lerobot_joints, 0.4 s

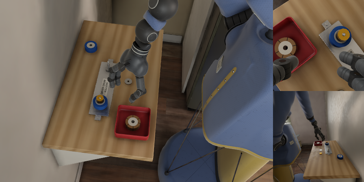R joints 140 16 -110 134 -47 13 -109, 512 108 113, 22 24 -95, 77 -63 3, 71, tips 0 -48 177, 15 46 178, -15 46 179. Torso joints 507. Base. Camera 436 722 968, 3 -59 -81, -99 -13 6
{"j1.pos": 140.3, "j2.pos": 16.3, "j3.pos": -110.2, "j4.pos": 133.8, "j5.pos": -46.7, "j6.pos": 13.0, "j7.pos": -109.4, "grip.pos": 47, "thumb_x.pos": 0.0, "thumb_y.pos": -47.6, "thumb_z.pos": 176.5, "index_x.pos": 15.2, "index_y.pos": 46.2, "index_z.pos": 178.2, "middle_x.pos": -15.2, "middle_y.pos": 46.2, "middle_z.pos": 178.5, "t1.pos": 507.2, "forward.pos": 0.0, "left.pos": 0.0, "turn_left.pos": 0.0}

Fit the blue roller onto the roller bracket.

{"j1.pos": 142.3, "j2.pos": 20.6, "j3.pos": -116.0, "j4.pos": 134.9, "j5.pos": -52.2, "j6.pos": 9.4, "j7.pos": -100.3, "grip.pos": 47, "thumb_x.pos": 0.0, "thumb_y.pos": -48.3, "thumb_z.pos": 176.6, "index_x.pos": 15.2, "index_y.pos": 47.1, "index_z.pos": 178.2, "middle_x.pos": -15.2, "middle_y.pos": 46.7, "middle_z.pos": 178.6, "t1.pos": 508.0, "forward.pos": 0.0, "left.pos": 0.0, "turn_left.pos": 0.0}
